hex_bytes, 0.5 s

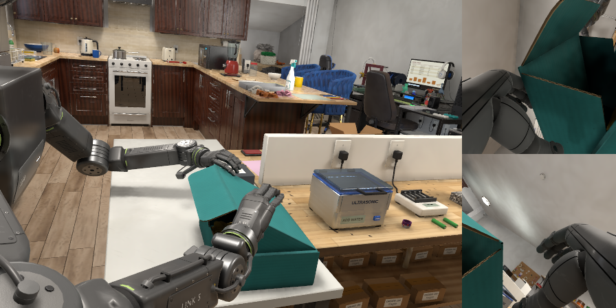R 93 322 618, 49 44 75, 10 -89 45, 68, tips 13 -1 105, 18 80 105, 3 80 105, -11 80 103, -23 79 90. L 34 371 912, 77 47 -42, -11 76 64, 57, tips 13 -5 104, 17 -76 105, 3 -73 105, -11 -74 102, -24 -75 91. Base. Camera 1302, 3 31 95, 100 -9 0

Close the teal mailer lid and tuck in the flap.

82C8DA70A9D295C9CC0E27FF7DD8008018298007FF8348017FF8357F480882E7F18008008008008008004B180080080080C8127FF800800800800800800800800800800800800
